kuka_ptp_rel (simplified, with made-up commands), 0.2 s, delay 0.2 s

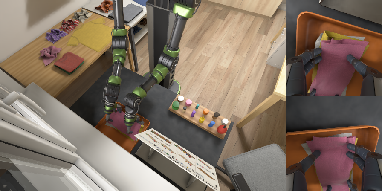R joints -29 25 64 -21 -54 -143, 612 48 26, -1 4 -100, -100 0 1, 67, tips 0 -44 145, 12 40 146, -12 39 147. L joints -5 12 81 -14 -56 -163, 607 204 26, -2 5 -100, 99 17 -1, 63, tips 0 41 145, 12 -40 146, -12 -39 146. Torso joints 623. Base. Camera 831 509 1000, -40 -34 -85, -56 83 -7

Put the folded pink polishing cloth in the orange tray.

R: PTP_REL {A1 0.17, A2 0.60, A3 -1.07, A4 -0.01, A5 0.49, A6 0.00}
R: GRIP(59.9)
R: SET_thumb({thumb_x 0.0, thumb_y 11.6, thumb_z 1.2})
R: SET_index({index_x 0.0, index_y -11.1, index_z 1.1})
R: SET_middle({middle_x 0.0, middle_y -5.9, middle_z 0.0})
L: PTP_REL {A1 0.01, A2 0.28, A3 -0.59, A4 -0.04, A5 0.30, A6 0.08}
L: GRIP(47.2)
L: SET_thumb({thumb_x 0.0, thumb_y -13.9, thumb_z -1.2})
L: SET_index({index_x 0.0, index_y 8.2, index_z -1.3})
L: SET_middle({middle_x 0.0, middle_y 7.8, middle_z -1.0})
